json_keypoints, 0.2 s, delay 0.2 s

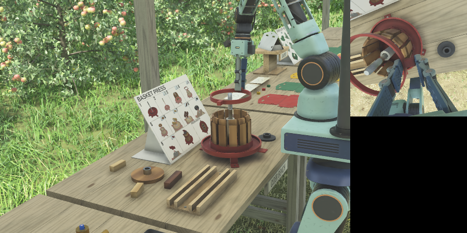R 401 -248 1065, 0 17 -99, -3 -99 -17, 29. Base. Camera -276 1368 1509, 50 -81 -31, -86 -51 -6
{"arm": {"points": [400.1, -268.5, 1182.8, 401.3, -224.5, 1068.6, 399.9, -272.4, 1060.5]}, "base": [0.0, 0.0, 0.000]}

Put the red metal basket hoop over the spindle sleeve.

{"arm": {"points": [400.4, -262.7, 1128.7, 400.6, -229.7, 1012.9, 400.6, -249.3, 1009.1]}, "base": [0.0, -0.1, 0.000]}
